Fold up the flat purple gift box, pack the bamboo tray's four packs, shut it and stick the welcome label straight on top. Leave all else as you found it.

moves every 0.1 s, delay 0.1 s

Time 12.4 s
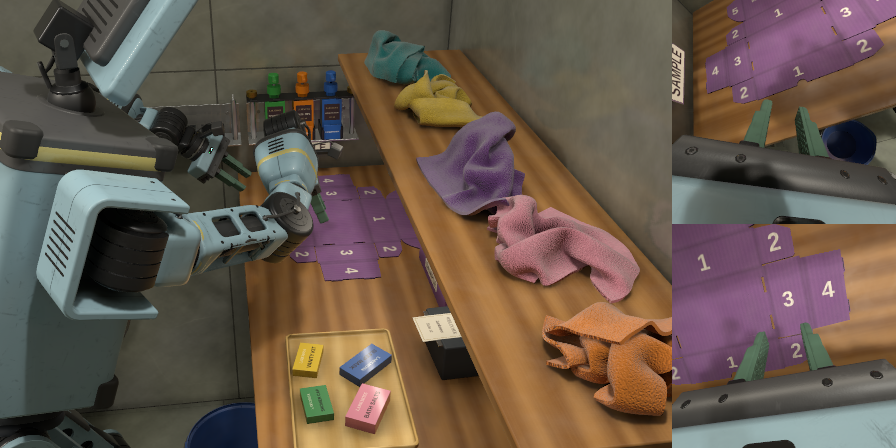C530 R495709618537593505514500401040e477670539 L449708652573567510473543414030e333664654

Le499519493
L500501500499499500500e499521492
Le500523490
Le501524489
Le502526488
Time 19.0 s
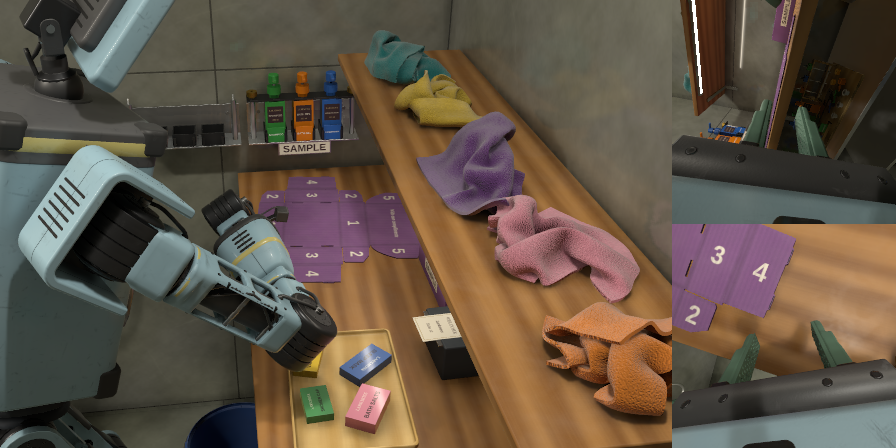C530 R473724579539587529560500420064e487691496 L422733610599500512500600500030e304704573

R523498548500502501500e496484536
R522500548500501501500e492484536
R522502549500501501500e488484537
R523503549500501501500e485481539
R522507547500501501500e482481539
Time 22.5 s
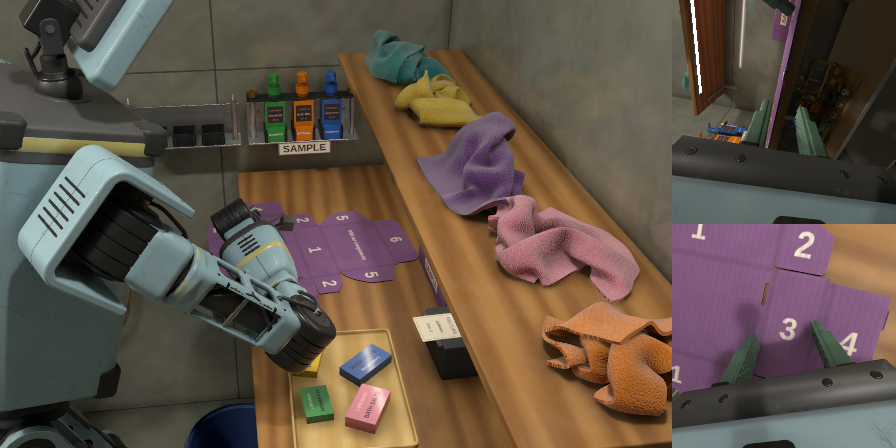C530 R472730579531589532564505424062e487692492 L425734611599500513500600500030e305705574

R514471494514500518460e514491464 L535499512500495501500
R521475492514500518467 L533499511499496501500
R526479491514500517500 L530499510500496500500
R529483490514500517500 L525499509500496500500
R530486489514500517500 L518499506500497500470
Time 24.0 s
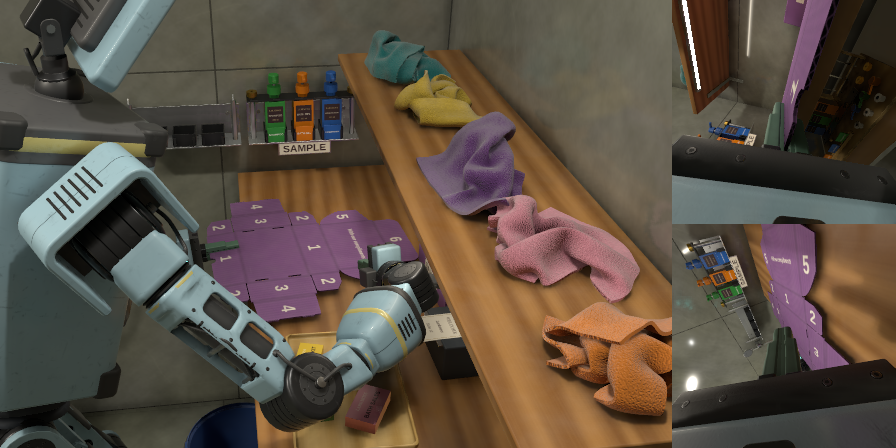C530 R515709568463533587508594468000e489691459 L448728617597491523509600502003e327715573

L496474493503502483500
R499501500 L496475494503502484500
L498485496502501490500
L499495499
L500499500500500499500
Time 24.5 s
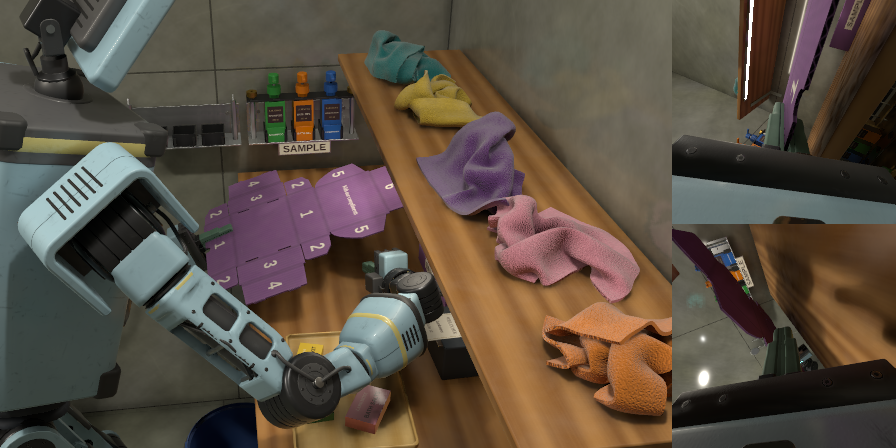C530 R517710569462530588506595470000e488692461 L446716614591463517536593507003e332716566

hold
R499500504
R496500523
R492500542500499501500 L500501500500500501500
R490500547 L500504500498501511500e486497505
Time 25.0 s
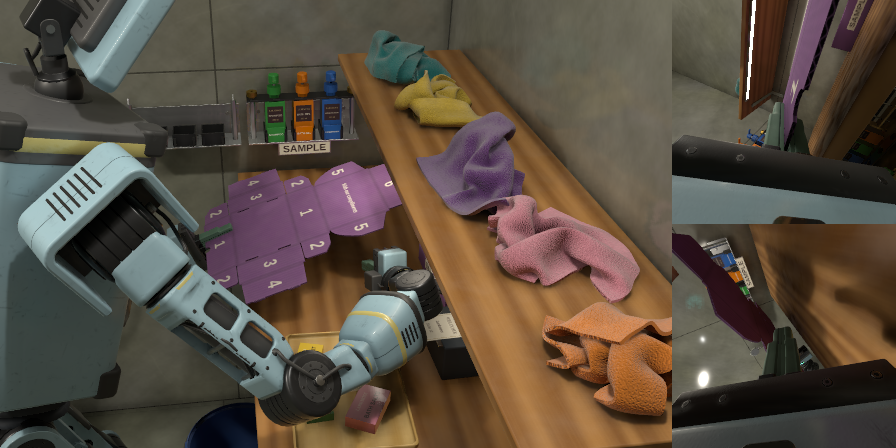C530 R516710573462530588506595470000e489692464 L446716613591463517537593507003e332716566

R492500543499499500500 L500507501496501522500e471493520
R493500533 L500507501495500525500
R496500518 L500506500496500523500
L501507500497501522500
L501508500497502522500
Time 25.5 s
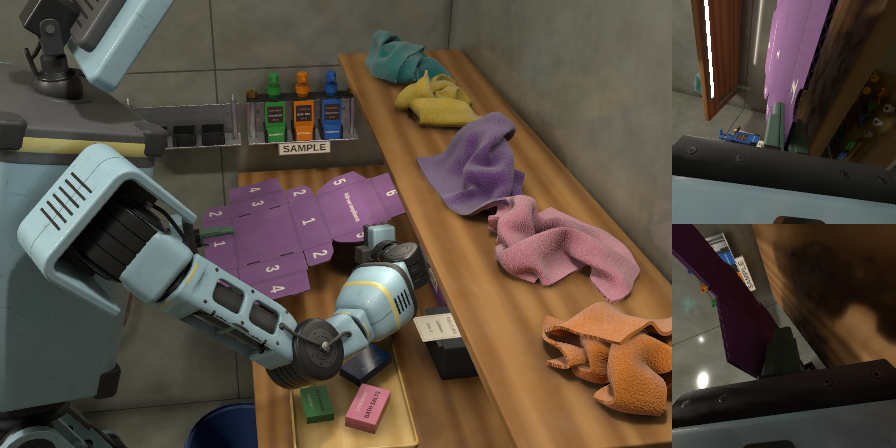C530 R512710592460530587506595469000e489692481 L446718614598497519504600500003e319712582

L502509500496502526500
R500499500 L502512501496502531500
L502514502496502534500
L504515502495502536500
L506513501494502536500e552489530
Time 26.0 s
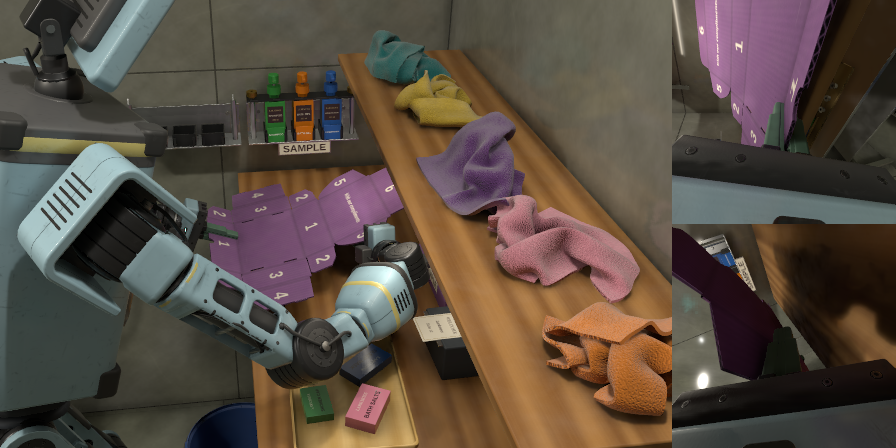C530 R512710592461530587506595469000e489692481 L447723614588544517457590491003e326695628

L509511501494501537500e561496518
L510511500493500539500e570498511
L511509500493500538500e574495505
L511507499493500538500
L510505499493500538500
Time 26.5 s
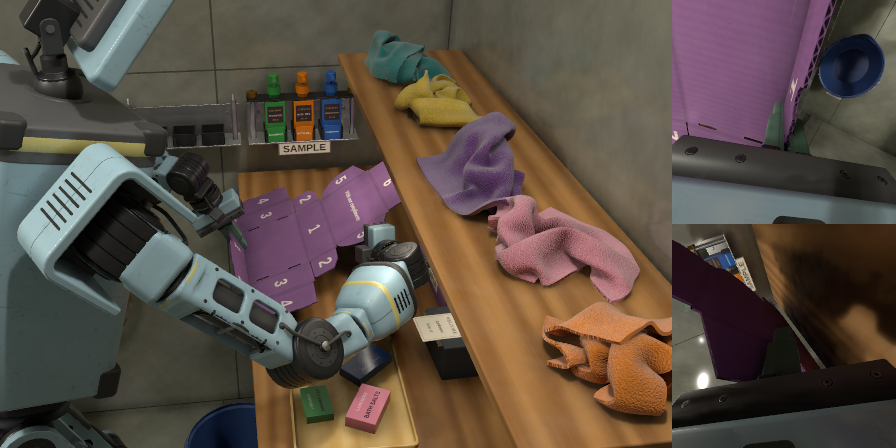C530 R512710592461530587506595469000e489692481 L450730615540591507410541484003e358691638

L508505498493499534510
L505507498496498521509
L502509498499499509500
L499507499
L499507499
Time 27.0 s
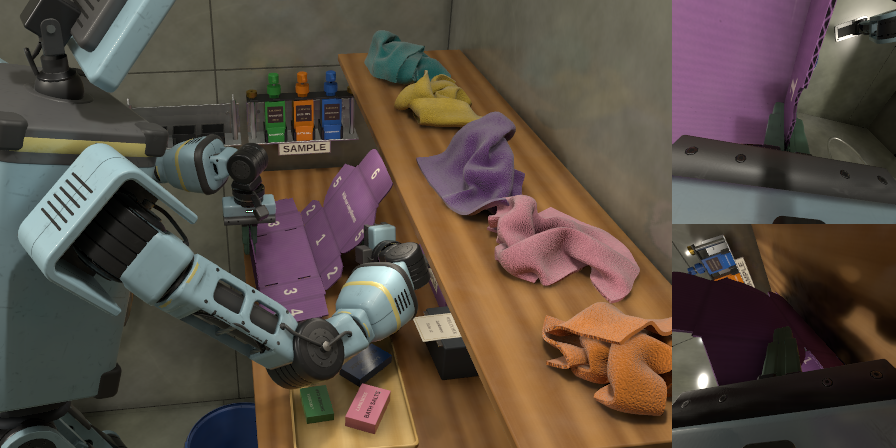C530 R512710592461530587506595469000e489692481 L454732615497600499402496482003e382687634

hold
hold
hold
hold
L502507499499500501494
L502507499499500501494
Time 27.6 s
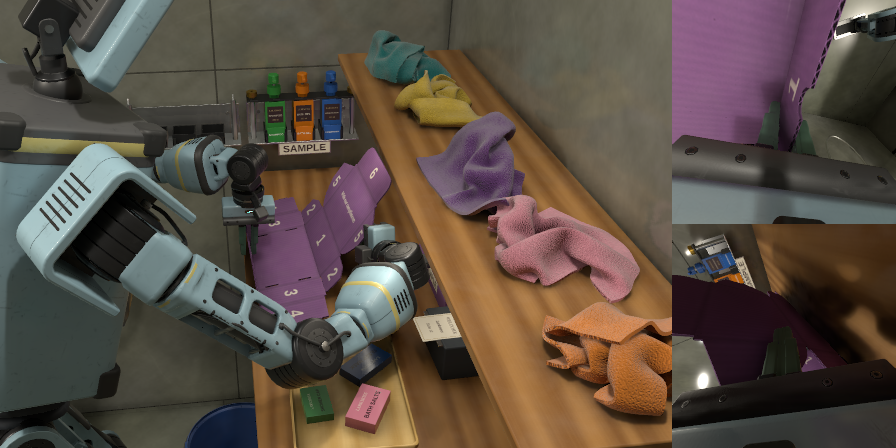C530 R512710592461530587506595469000e489692481 L453732615495600499402495482012e382687634

hold
hold
hold
hold
hold
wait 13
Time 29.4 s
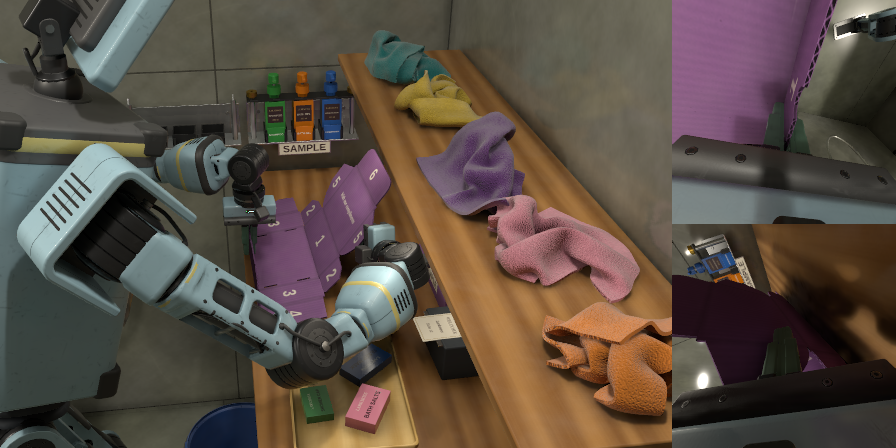C530 R512710592461530587506595469000e489692481 L453733615496600499402495482003e382687634

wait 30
R498499500
R491495499 L500510499
R482493498500501500500e499502484 L500512499
R472495496 L500513499
R467500495 L500514499
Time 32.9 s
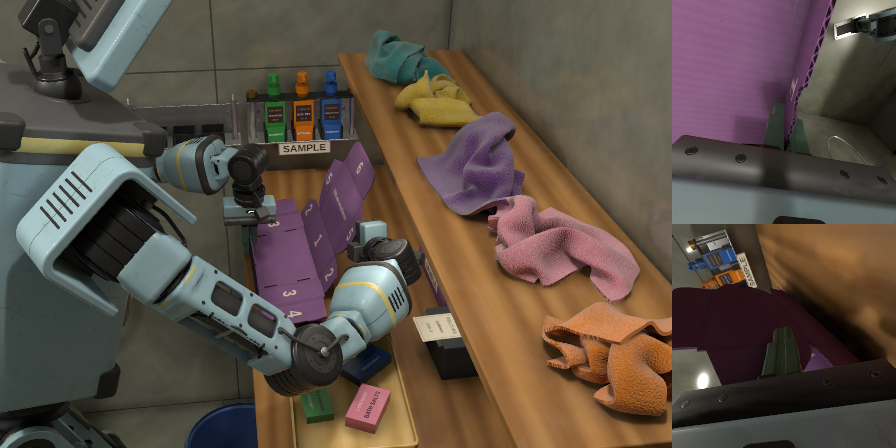C530 R507707591462530587506595470000e489692478 L454733615496600499402496482003e382687634

R467504496 L500514499500499500500
R471508497 L500513499500499498500
R476512499 L500513499500500495500
R480515501499500500500 L500512499501500491500
R484516501497500499500 L499510499502499486500
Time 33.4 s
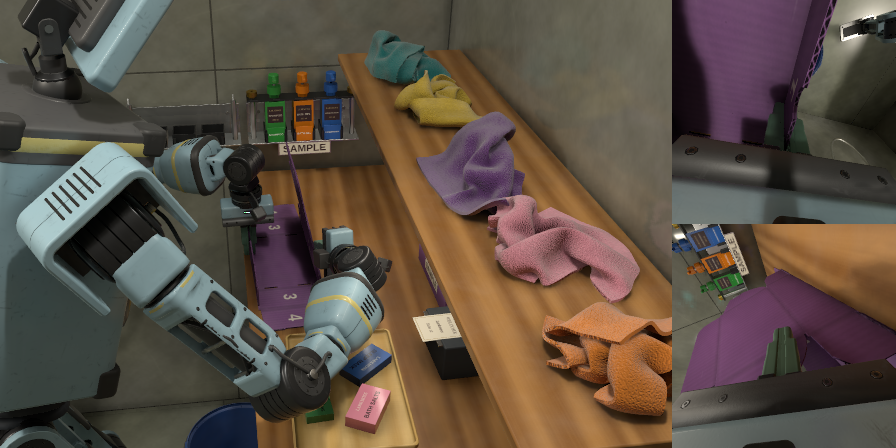C530 R491711589462530587505595470000e485697470 L454733615502600501402502482003e380687634

R489517501495499499500 L499507499503499481500
R491518500493500499500 L499503499504500476500
R492516500492500498500 L500500500505500473500
R494514499493501498500 L500499500505499473500
R495513499493501498500 L500499500505500474500
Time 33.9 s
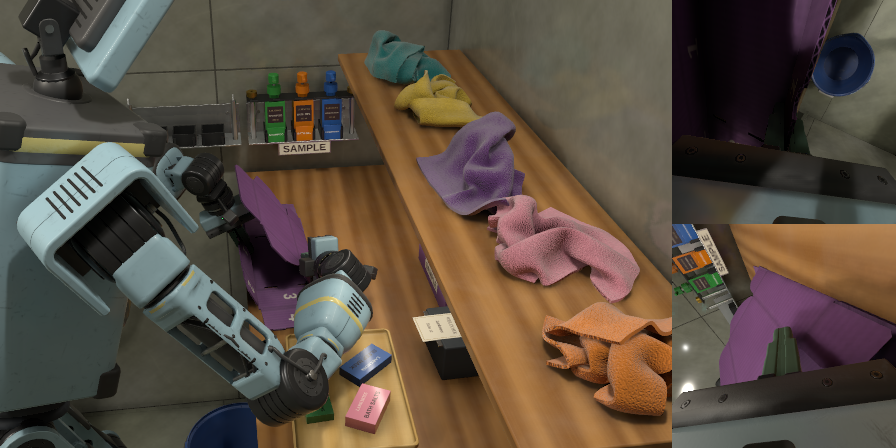C530 R485719589463539584508592460000e484698469 L453732615543590508412544483003e361691637

R496512499493501498500 L500499500504500478500
R497511499494501498500 L500499500503500483500
R498510499495500499500 L501499500501500490500
R499509500 L501500500500500495500
hold
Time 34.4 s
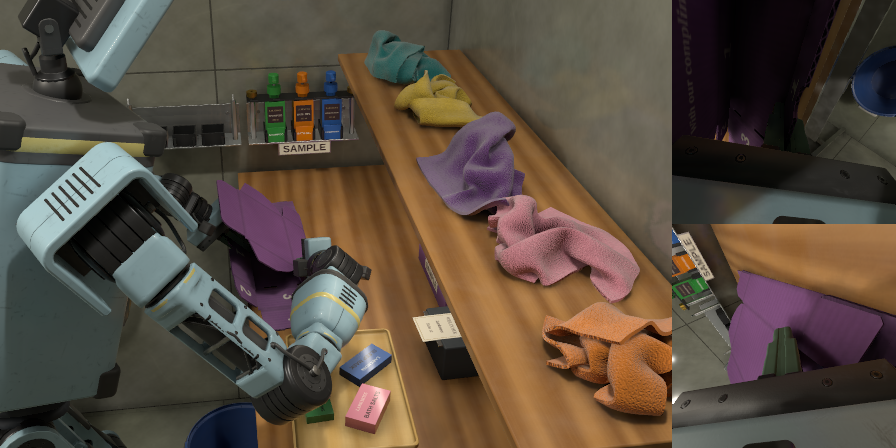C530 R483721589465547581509588453000e485696469 L453731615569571513430570487003e344694634

R502507500499500500500 L501500500499500501500
R507502501503500501500 L502501500498500506500
R513498502508499501500 L502501500497500511500
R519496503512499502500 L502502500496500518500
R524495504512499503500 L502503500495500525500
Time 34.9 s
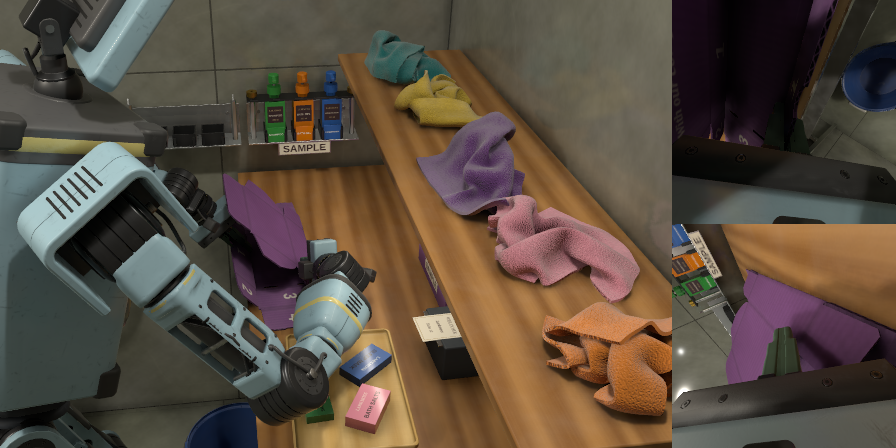C530 R486720589463539584508592461000e484698469 L453731615560579511422561485003e347693635

R525499505508500502500e500501511 L502503500494500529500
R526502503501501500500e507495509 L502503500494500530495
R529504495494503497500 L501503499494500528500
R532503486489505495500 L501502499495500523500
R528504477487506494500 L500503499497500516500
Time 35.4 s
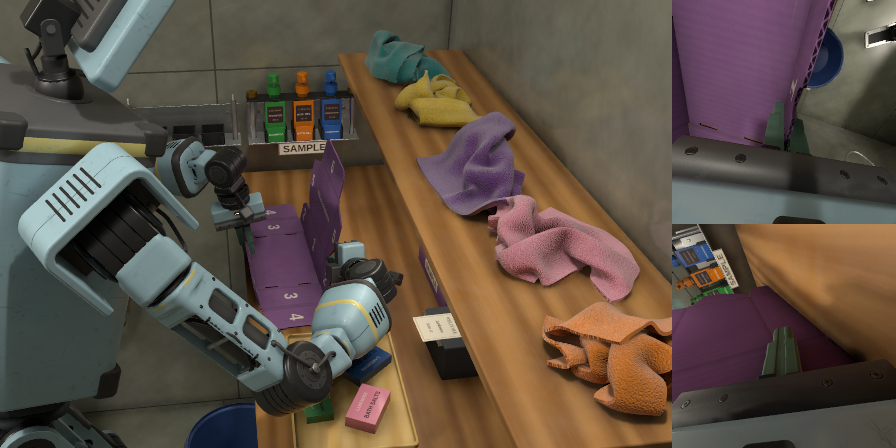C530 R500720589465536586507593464000e485697473 L454732615513599502403513481003e372689637

R520504476488506495500 L500503499498501510500
R509502485493504497500 L499503499499500505500
R502501496
hold
hold
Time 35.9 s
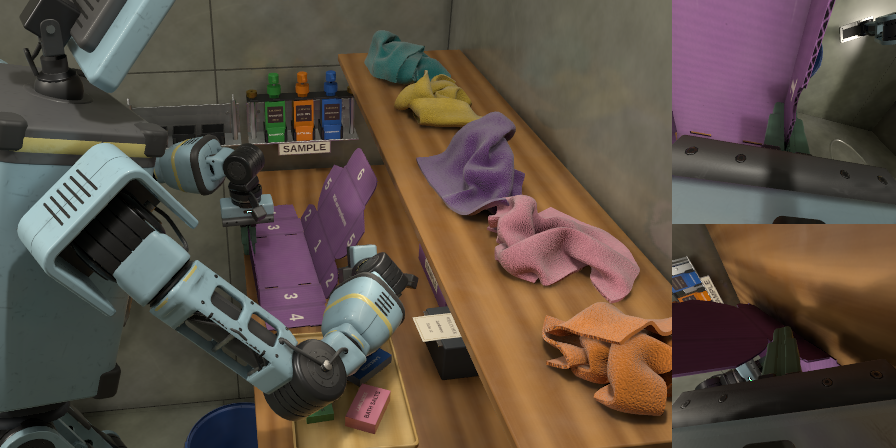C530 R507721581474550583510587451000e490691465 L454732615500600500402500481003e380687635

R500500500
hold
R498502496500502499500
R495504491499504497500
R489505488499508495500
R483504489498511493500
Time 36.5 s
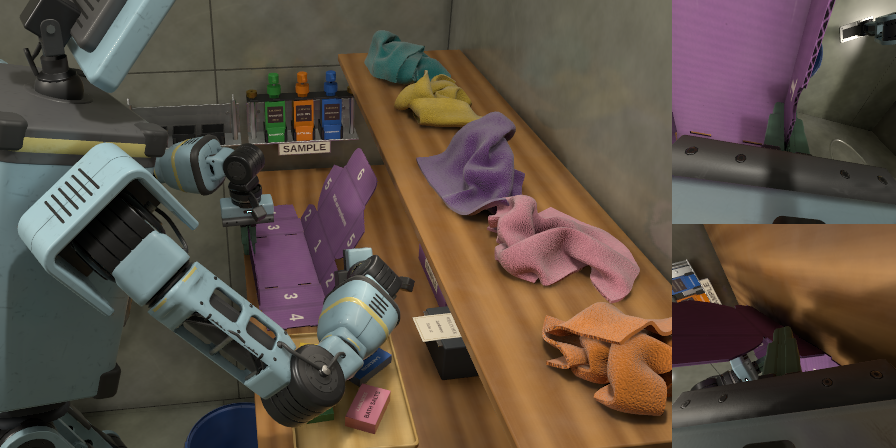C530 R506722579479551583510586450000e490691462 L454732615500600500402500481003e380687635

R479505492498512492500
R480504496498512492500
R481505498498512492500e474522495
R481505501496513490500e461534505
R480507504494514488500
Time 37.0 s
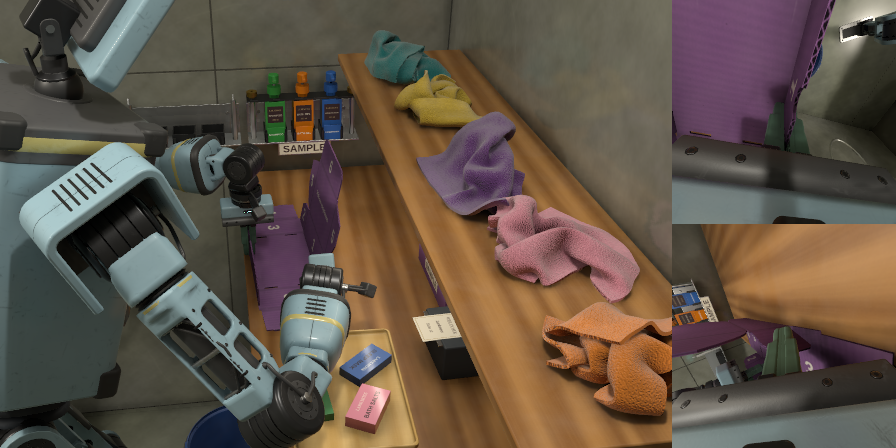C530 R495724576505555583511583445000e482696453 L454732615500600500402500481003e380687635

R481508509492513489500 L500503500500500500500
R483508514490511490500
R486508519488508491500
R489508523486506491500
R494507522485504493500
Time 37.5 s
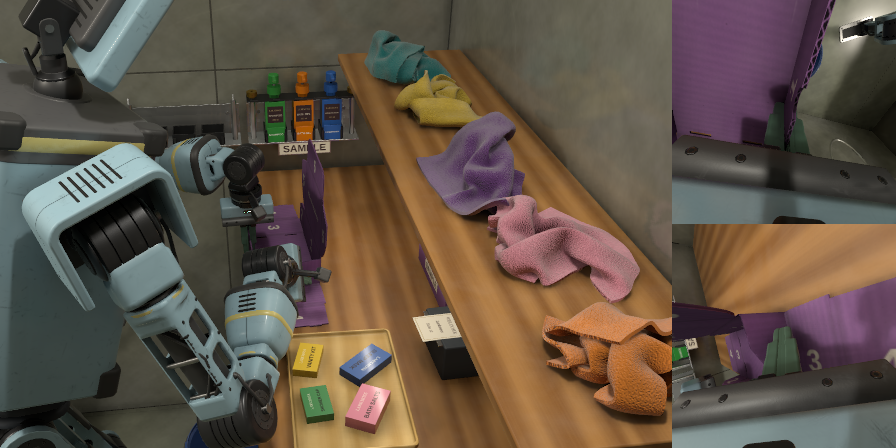C530 R486727583532564570514570430000e465710467 L454732615500600500402500481003e380687635

R497506519485502495500
R500505516487501497500
R503504515491500498500
R507503514493499498500
R508502512494499499500
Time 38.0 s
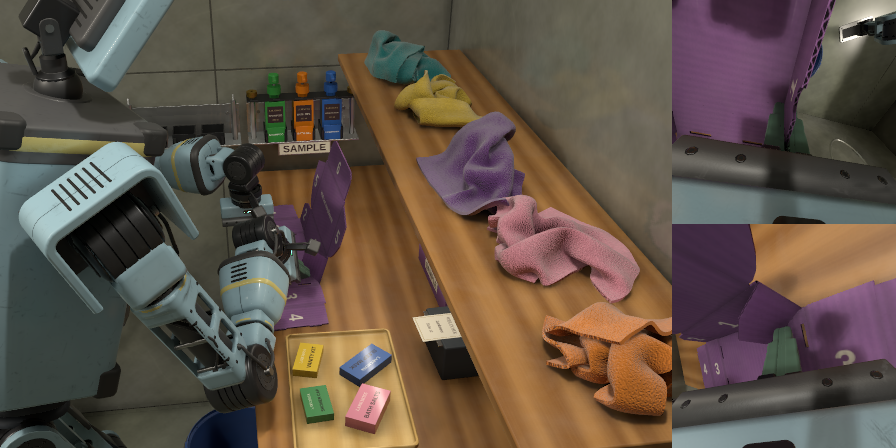C530 R486729592540574554517552416000e464710487 L454732615500600500402500481003e380687635

R506501508
R502501502
R496500492503500501500
R490498483507500501500e497508473
R486487474506500502500e500506471
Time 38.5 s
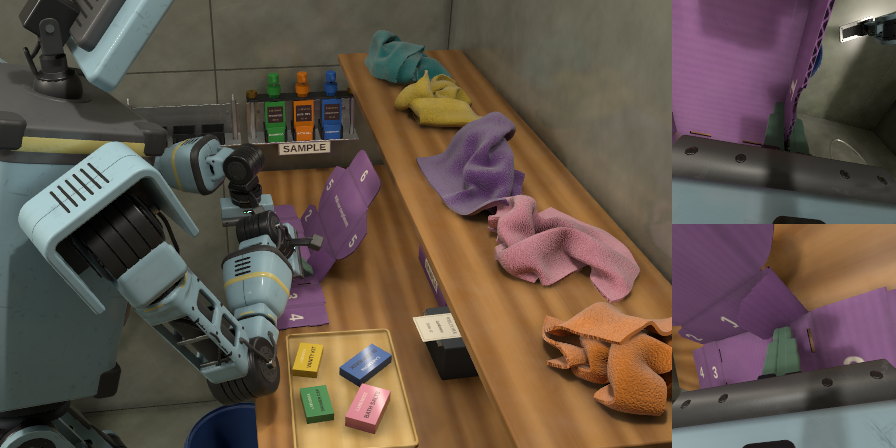C530 R486729592540575553517551416000e465709491 L454732615500600500402500481003e380687635

R484473470501499503500
R484465470497498503500
R483464470496498503500
R475472473497498503500
R464482477497498503500e494503498
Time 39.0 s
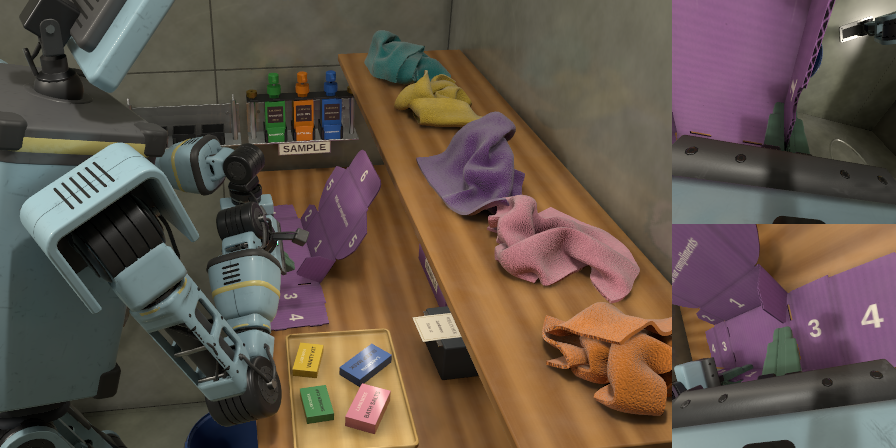C530 R477714576535577554517552416000e466710480 L454732615500600500402500481003e380687635

R457496481496498503500e488505499
R456507485496497503500e482508497
R466522492497498503500e483508492
R482534500497498503500
R494527502
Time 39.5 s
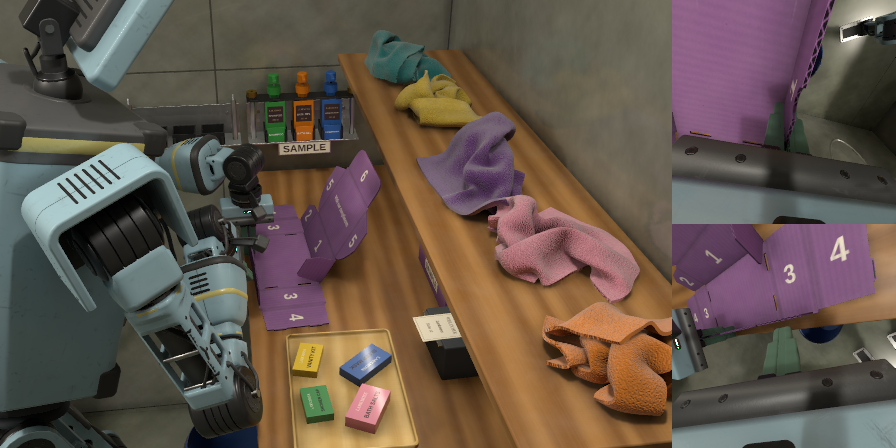C530 R457718568528581551517548414000e459713478 L454732615500600500402500481003e380687635

R498511501
hold
hold
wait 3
R501500501
hold
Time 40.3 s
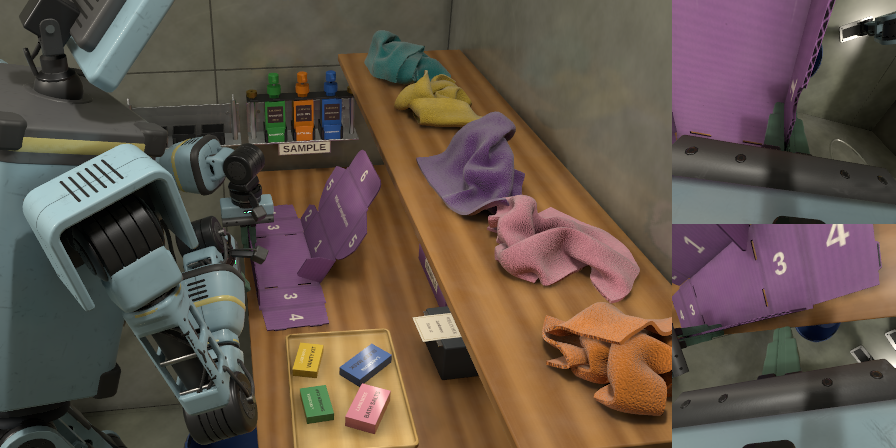C530 R456723569527582550518547414000e457714475 L454732615500600500402500481003e380687635

hold
hold
R510500499499498504500
R520500498499496508500
R523500501499496509500
R520500504500496508500
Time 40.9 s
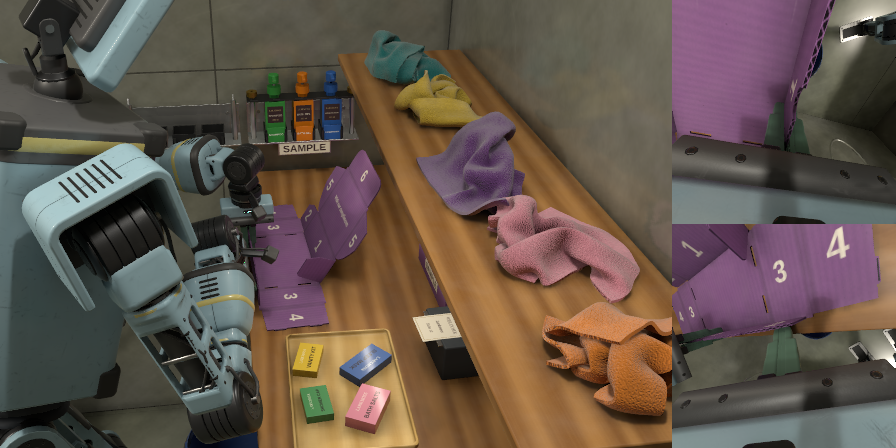C530 R460723569521584550517547414000e460713474 L454732615500600500402500481003e380687635

R519499509500496507500
R518499514500496507500
R514500519500497507500e512494515
R509500522500497506500
R505500521500497506500
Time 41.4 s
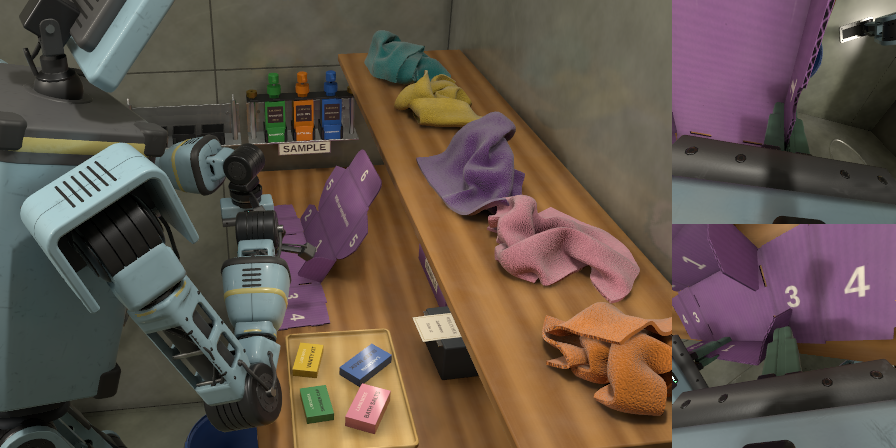C530 R470723575505586551517549415000e467710478 L454732615500600500402500481003e380687635

R501500519500497505500
R497500518500497505500
R494499517500497505500
R491499516499498504500
R488500514499498503500
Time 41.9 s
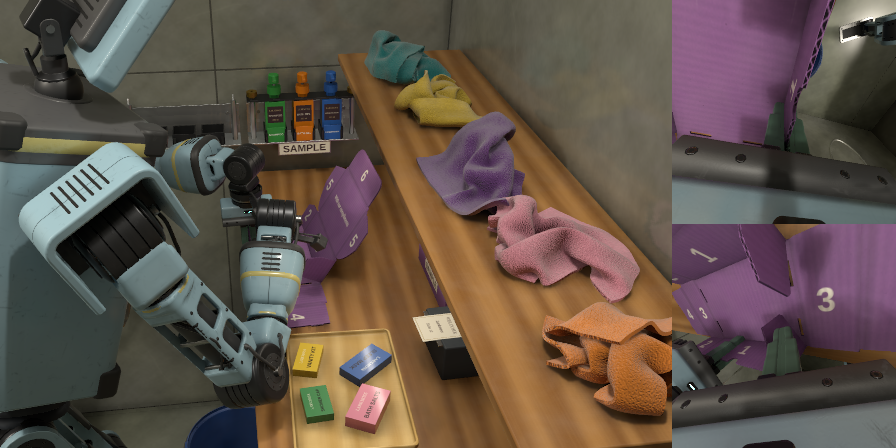C530 R470723585493586550517550415000e468708488 L454732615500600500402500481003e380687635

R486501511500498503500
R487500507500498503500
R492500504
R498500501
R509500494500501498500
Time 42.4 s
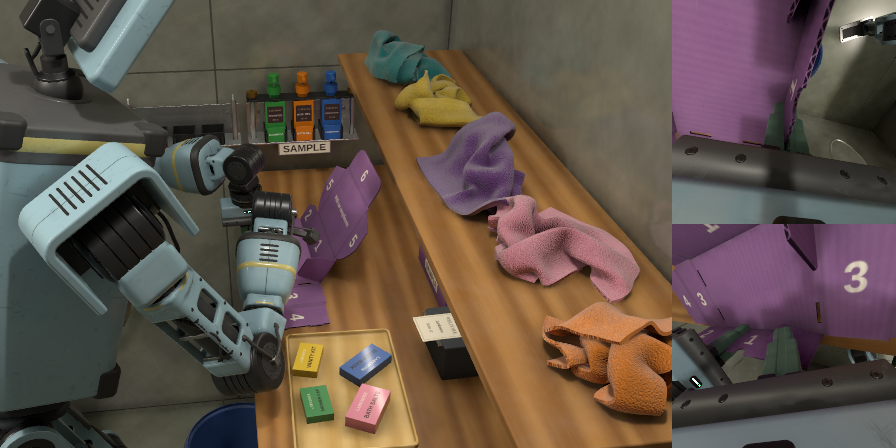C530 R464723590487586549517550415000e466708493 L454732615500600500402500481003e380687635

R518500487501503496500
R519501480501504494500
R513501476502504493500
R502502476507507492500
R494503477513510492500
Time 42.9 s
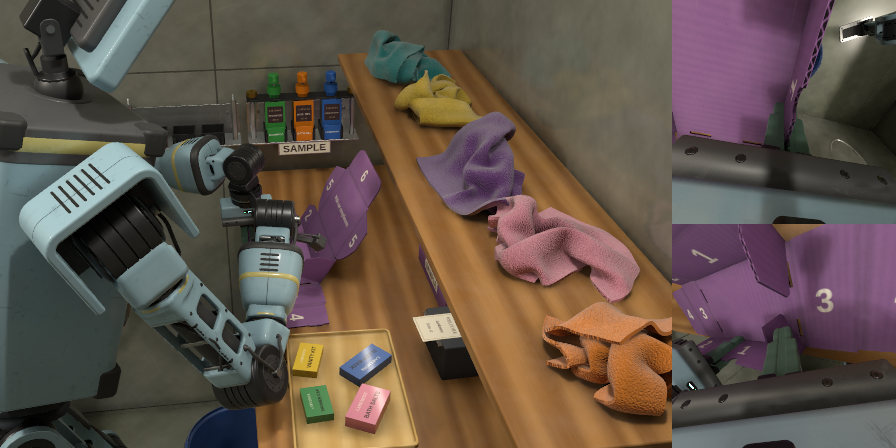C530 R471723582497586551517551415000e468709485 L454732615500600500402500481003e380687635

R488505478516511491500
R487505479517511491500
R485508481517511491500e460507451
R484510483517512491500e454503455
R484512485516511491500e446500461
